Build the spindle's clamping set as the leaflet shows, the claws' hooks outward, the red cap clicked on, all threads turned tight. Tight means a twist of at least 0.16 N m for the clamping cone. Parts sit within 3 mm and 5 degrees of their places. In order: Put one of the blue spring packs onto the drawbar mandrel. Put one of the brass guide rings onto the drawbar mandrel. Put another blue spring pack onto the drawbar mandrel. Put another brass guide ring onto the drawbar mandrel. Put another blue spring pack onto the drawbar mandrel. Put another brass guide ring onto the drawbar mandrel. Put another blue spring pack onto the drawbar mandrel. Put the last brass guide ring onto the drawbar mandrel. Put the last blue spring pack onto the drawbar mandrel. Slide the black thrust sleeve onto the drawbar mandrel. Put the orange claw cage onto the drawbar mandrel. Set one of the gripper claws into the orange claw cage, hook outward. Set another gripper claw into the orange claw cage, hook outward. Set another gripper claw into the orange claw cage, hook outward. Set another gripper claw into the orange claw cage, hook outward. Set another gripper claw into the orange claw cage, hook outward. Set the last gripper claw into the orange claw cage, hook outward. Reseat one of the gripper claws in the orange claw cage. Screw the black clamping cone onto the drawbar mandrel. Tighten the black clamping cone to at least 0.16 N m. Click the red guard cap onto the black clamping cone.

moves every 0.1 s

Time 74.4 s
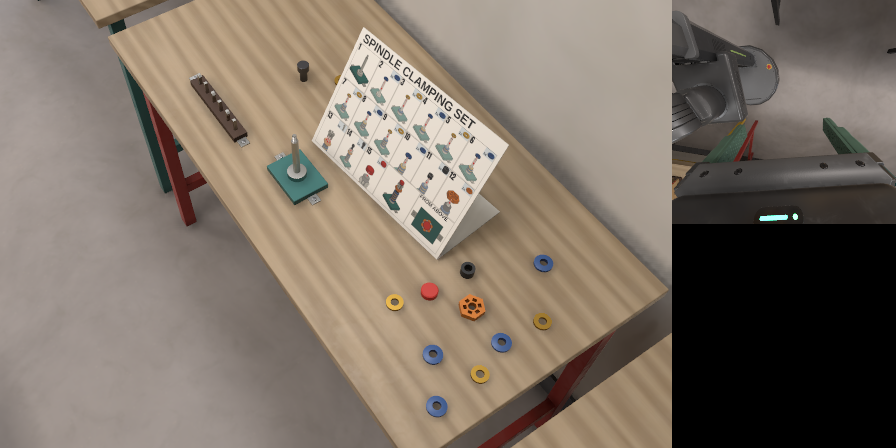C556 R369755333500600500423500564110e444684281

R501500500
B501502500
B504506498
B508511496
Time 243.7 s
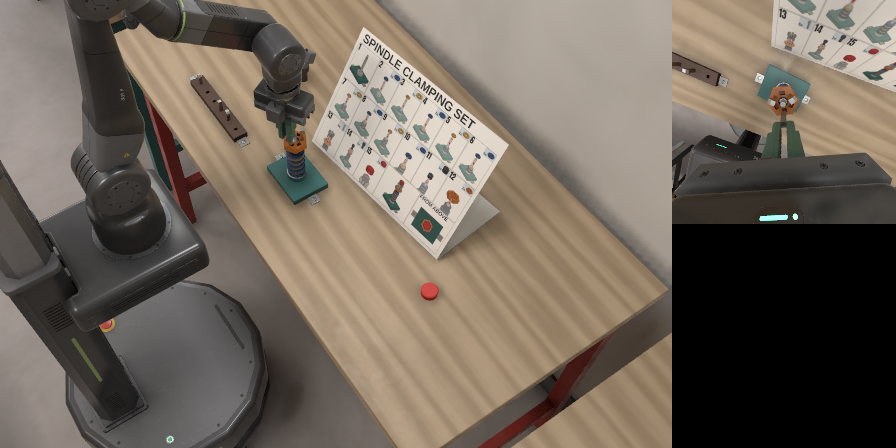C556 R470805507500600500589500454007e405685484

R501503501500499500500
R502504501500498499500
R501504500
R500504500
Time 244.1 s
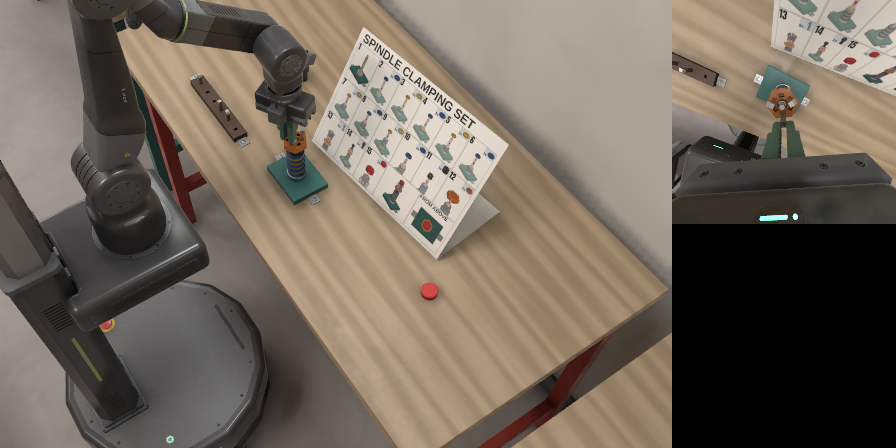C556 R471806507501600500590500456007e406685485

R499504499
R499504499
R499504499
R500504500
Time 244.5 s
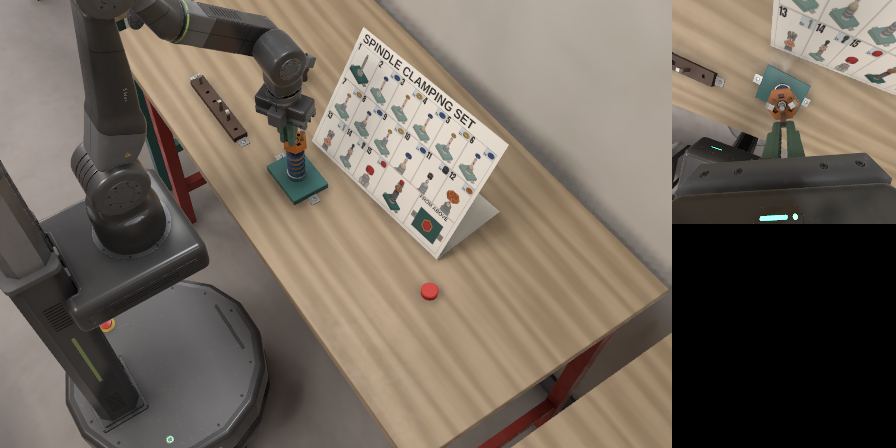C556 R471808507501600500590499456007e407686485

hold
R500500500
hold
hold
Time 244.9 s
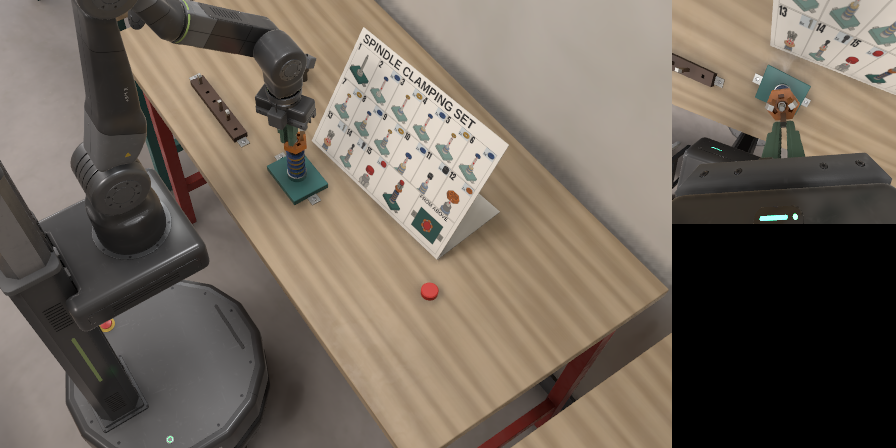C556 R471808507501600500590500456007e407686486

hold
hold
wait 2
R499500500501500501510
R499500500501500501506
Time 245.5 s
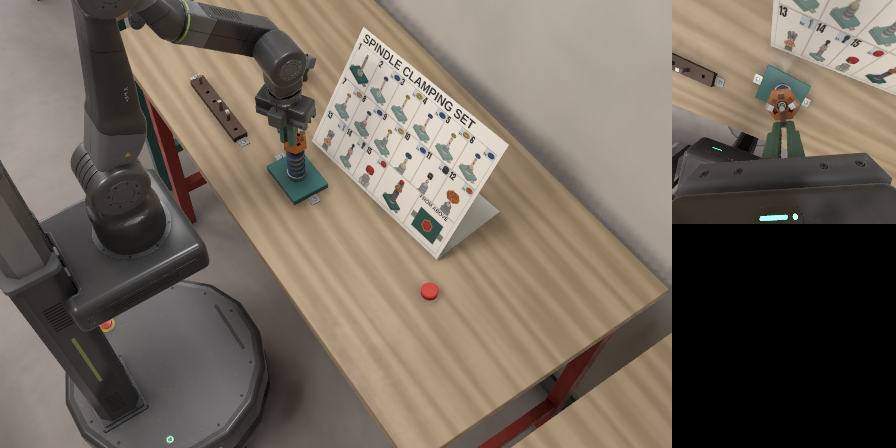C556 R471808507500600501590500456007e407686486

R500500500500500500500
hold
hold
R499499499
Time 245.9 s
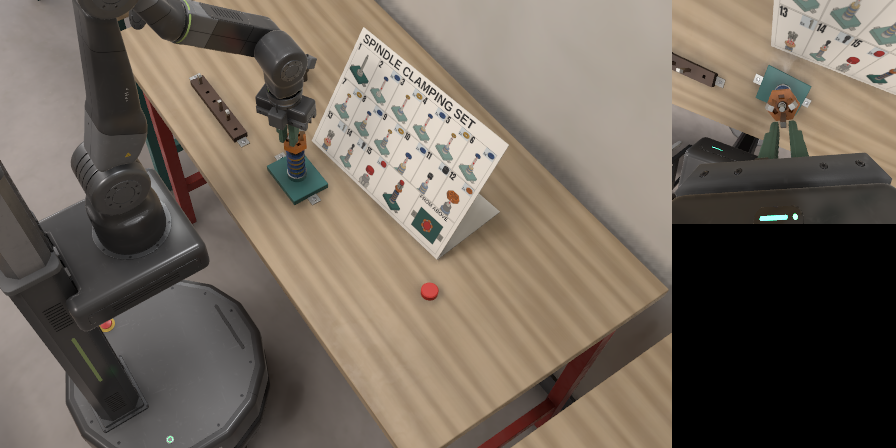C556 R471809507500600501590500456013e408686486

hold
hold
hold
hold
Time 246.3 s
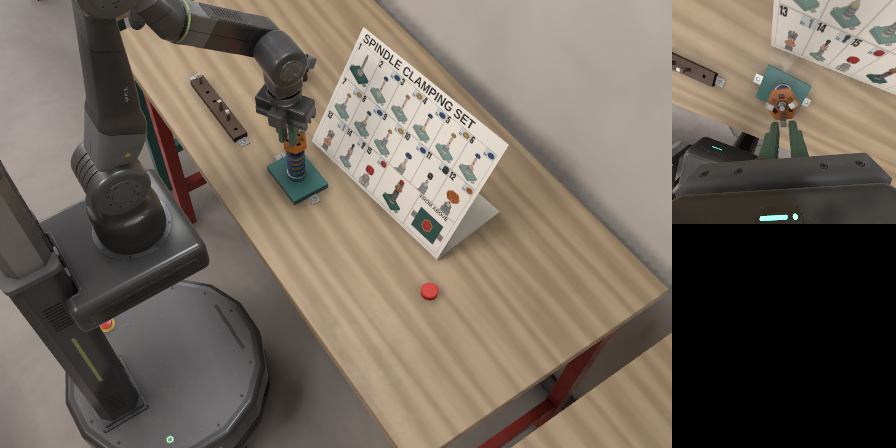C556 R471808507500600501590500456013e407686485

R500492500
R499484501
R496482504500499500500
R493486509500498500500
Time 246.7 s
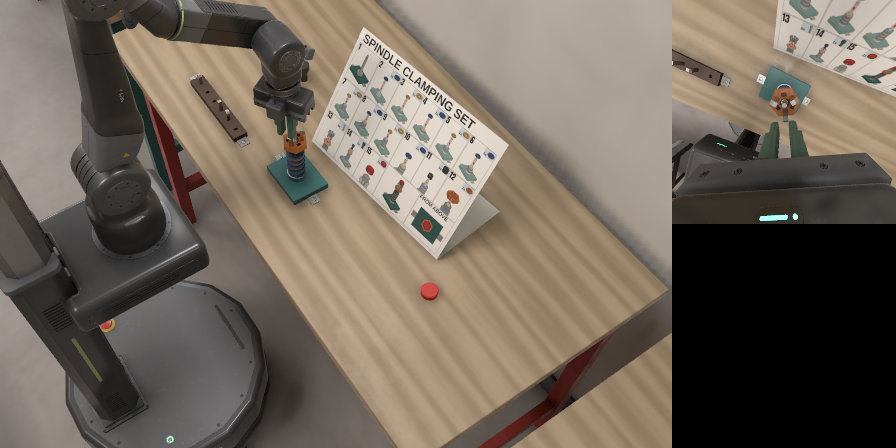C556 R470803508500600501590500457013e404685483

R485494520501492500500
R477501530502485500500
R471509535503478499500
R468516537504474499511
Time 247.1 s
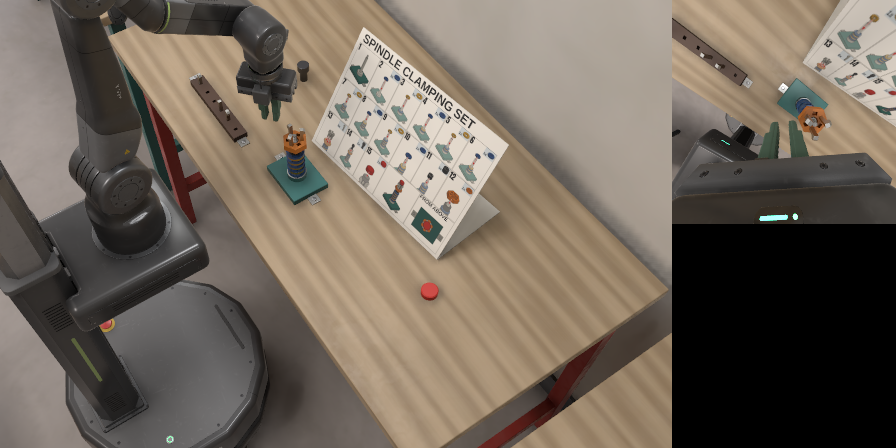C556 R460804521501600504598500481013e400684484

R467521536504472500500
R467525535504471500500
R468528534503471500500
R469529533501471500500
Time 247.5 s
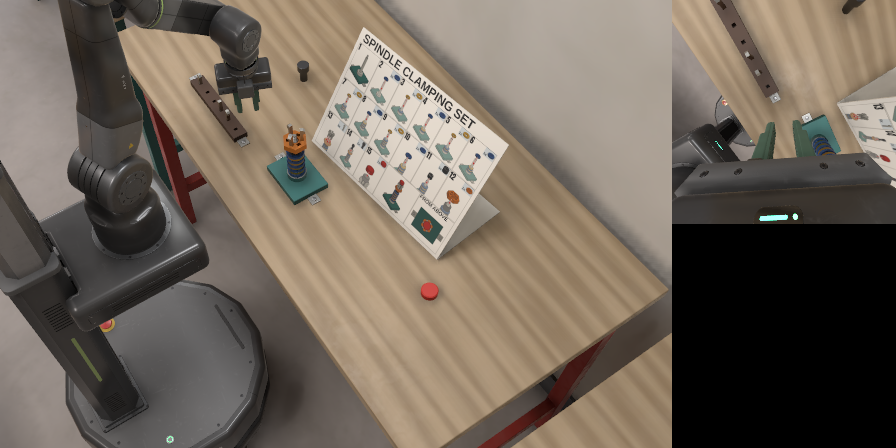C556 R446815536499600507597500523024e401686492

R472530532498473500500
R475530531496477499500
R479528526497483498500
R483524520498489498500
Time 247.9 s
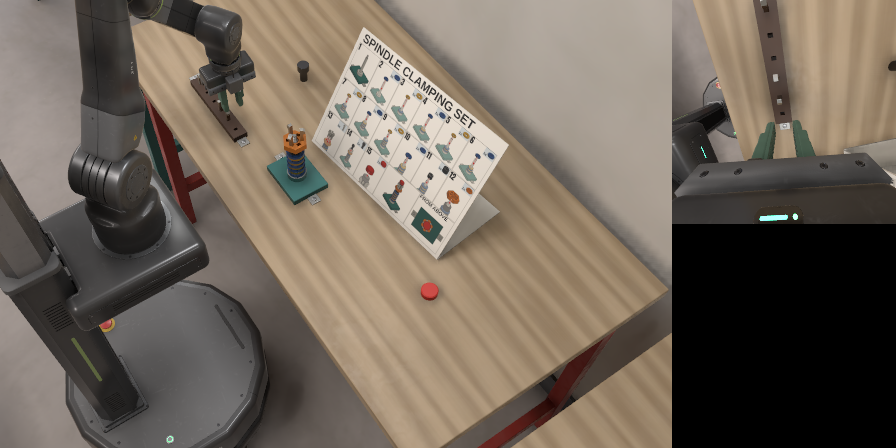C556 R436828549499600501586500551024e403690509

R488518512498494499500
R493512507
R497506503
R499502500
